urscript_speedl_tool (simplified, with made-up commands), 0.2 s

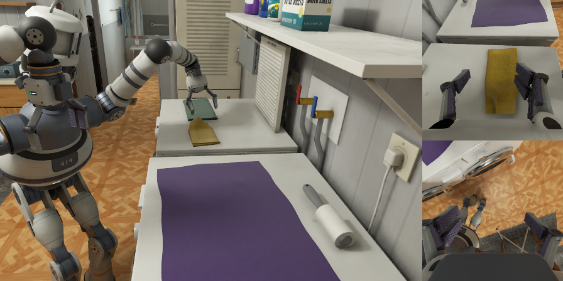R -345 312 630, 0 100 0, -32 0 -95, 120. L -18 422 1166, 28 67 -69, -95 13 -27, 90. Camera 1375, 1 44 90, 100 -3 0

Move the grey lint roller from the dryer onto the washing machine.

right: speedl(in_tool([0.000, 0.001, 0.000, 0.00, 0.00, 0.00]), a=5)
right: rq_move(0)
left: speedl(in_tool([0.186, -0.072, 0.097, 0.45, -0.13, 0.51]), a=5)
left: rq_move(123)
